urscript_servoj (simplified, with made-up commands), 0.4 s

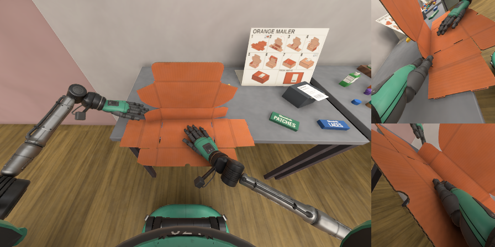R joints 10 45 -51 124 -16 -39 51, 408 -47 729, 36 18 -91, 80 45 40, 29, tips 56 104 74, 27 143 97, 4 153 102, -18 145 97, -40 122 85. L joints 37 45 -21 80 90 -80 -66, 517 268 787, -3 -13 -99, -29 95 -12, 28, tips 55 -104 74, 27 -143 97, 4 -150 106, -17 -142 101, -40 -123 85. Torso joints 214. Base. Head 0 43. Camera 147 0 1256, 61 0 -79, 0 -100 0
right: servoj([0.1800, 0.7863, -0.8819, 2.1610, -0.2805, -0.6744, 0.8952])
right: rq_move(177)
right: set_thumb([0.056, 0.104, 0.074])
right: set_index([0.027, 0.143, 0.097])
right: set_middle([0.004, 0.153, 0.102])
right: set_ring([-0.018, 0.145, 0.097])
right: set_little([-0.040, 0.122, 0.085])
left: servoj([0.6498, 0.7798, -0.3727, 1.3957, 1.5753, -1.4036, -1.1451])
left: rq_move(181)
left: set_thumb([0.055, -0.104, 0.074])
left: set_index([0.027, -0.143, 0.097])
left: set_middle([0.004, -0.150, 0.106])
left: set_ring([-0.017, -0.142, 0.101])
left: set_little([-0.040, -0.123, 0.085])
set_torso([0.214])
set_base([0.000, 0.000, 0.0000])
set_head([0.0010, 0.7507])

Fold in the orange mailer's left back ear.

right: servoj([0.2382, 0.7802, -0.9161, 2.1314, -0.1678, -0.7404, 0.8487])
right: rq_move(218)
right: set_thumb([0.055, 0.104, 0.074])
right: set_index([0.026, 0.134, 0.106])
right: set_middle([0.002, 0.137, 0.117])
right: set_ring([-0.017, 0.142, 0.100])
right: set_little([-0.040, 0.123, 0.085])
left: servoj([0.7106, 0.7715, -0.4575, 1.4475, 1.5730, -1.5770, -0.9354])
left: set_middle([0.005, -0.153, 0.103])
left: set_ring([-0.018, -0.145, 0.097])
left: set_little([-0.040, -0.122, 0.085])
set_base([0.000, 0.000, 0.0001])
